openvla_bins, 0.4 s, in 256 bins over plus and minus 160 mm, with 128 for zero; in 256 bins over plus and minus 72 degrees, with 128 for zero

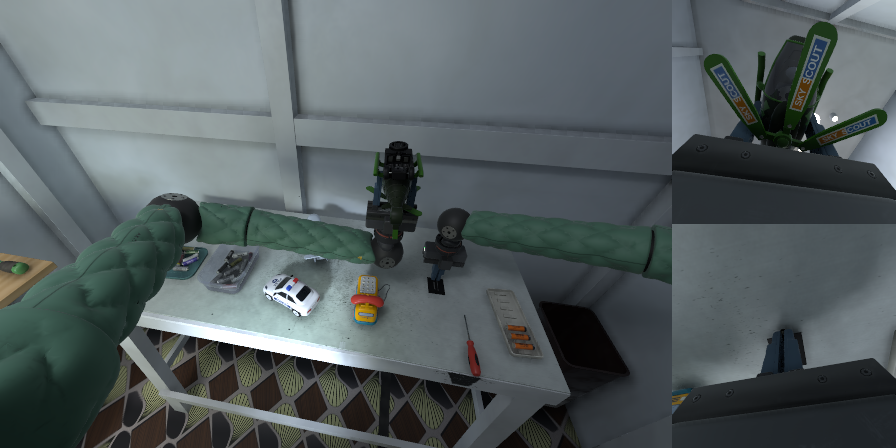R 312 161 849, 0 77 64, 99 11 -13, 4. L 124 -92 557, -1 -77 -64, -99 -9 12, 57. Base. Head 9 39. Camera 683, 0 -77 -64

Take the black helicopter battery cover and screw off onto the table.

128 128 128 128 128 128 39 128 128 128 128 128 128 109 128 128 128 128 128
